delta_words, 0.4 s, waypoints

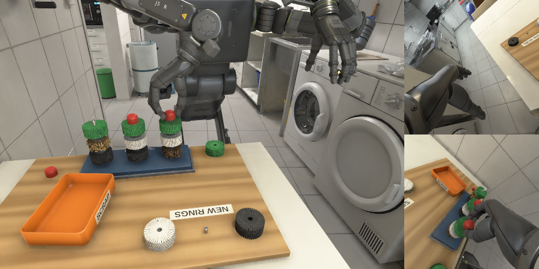R -83 251 556, 0 100 0, -97 0 -23, 22, tips 15 27 125, 24 64 126, 6 64 126, -10 41 66, -21 39 59. L 317 162 621, 0 100 0, -20 0 98, 96, tips 15 12 123, 21 -106 124, 4 -106 125, -13 -107 122, -28 -104 102. Base. Camera 421, 0 49 87, 100 -1 0

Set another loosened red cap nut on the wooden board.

R right 0 ccw 37 close 16t501518494i498493497m500493496r500500497l500500498 L right 0 tipaway 0 B500500500
